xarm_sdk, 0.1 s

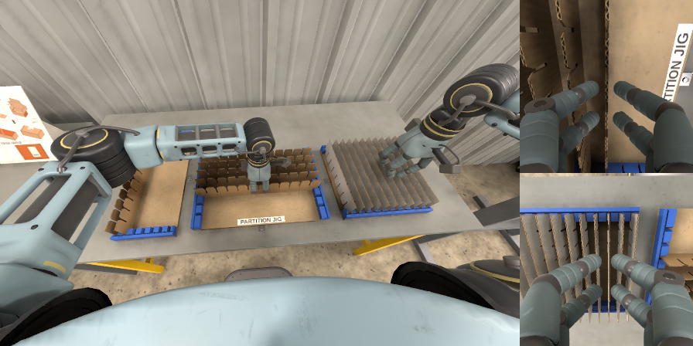R 364 -379 202, 0 1 -100, -1 100 1, 9, tips 19 -12 131, 19 13 131, -19 13 131, -19 -13 131. L 414 -23 72, 0 0 -100, -100 0 0, 14, tips 19 15 131, 19 -15 131, -19 -15 131, -19 15 131. Base. Head -4 57. Camera 123 -7 593, 54 -4 -84, -7 -100 0
right.set_servo_cartesian([363.7, -378.8, 201.6, 179.7, -0.3, -179.5])
right.set_gripper_position(68)
right.move_thumb(18.6, -12.4, 131.4)
right.move_index(18.6, 12.7, 131.0)
right.move_middle(-18.6, 12.7, 131.0)
right.move_ring(-18.6, -12.7, 131.0)
left.set_servo_cartesian([414.1, -23.2, 72.0, -179.9, 0.2, -89.8])
left.set_gripper_position(106)
left.move_thumb(18.7, 14.8, 131.1)
left.move_index(18.6, -15.3, 130.9)
left.move_middle(-18.6, -15.2, 131.0)
left.move_ring(-18.6, 15.1, 130.8)
base.move(0.0, 0.0, 0.0)
head.move(-4.0, 57.1)

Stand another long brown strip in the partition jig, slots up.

right.set_servo_cartesian([363.8, -378.9, 201.6, 179.7, -0.3, -179.5])
right.move_thumb(18.6, -11.7, 130.9)
right.move_index(18.6, 13.0, 130.6)
right.move_middle(-18.6, 12.9, 130.6)
right.move_ring(-18.6, -13.0, 130.6)
left.set_servo_cartesian([414.5, -19.2, 91.4, -180.0, 0.2, -88.8])
left.set_gripper_position(112)
left.move_thumb(18.7, 16.1, 131.1)
left.move_index(18.6, -15.4, 130.9)
left.move_middle(-18.6, -15.9, 130.3)
left.move_ring(-18.6, 15.2, 130.8)
